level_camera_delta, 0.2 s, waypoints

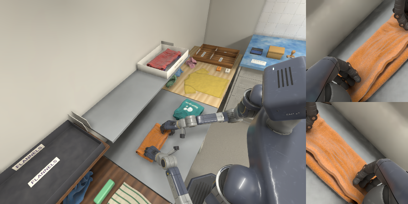R 24 958 615, -22 97 7, -93 -23 30, 38, tips 16 23 123, 21 75 125, 4 77 125, -13 75 122, -28 77 109. L -75 958 452, -15 97 16, 66 22 -72, 39, tips 16 -22 124, 21 -75 125, 4 -77 125, -12 -75 122, -28 -77 110. Base. Camera 978, -6 71 70, 100 8 0

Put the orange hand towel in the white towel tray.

R498503501501500503482t501513497i499491498m500493499r500495500l500495500 L498504501502500502483t501487497i500508499m500506499r500505500l500504500 B500500500
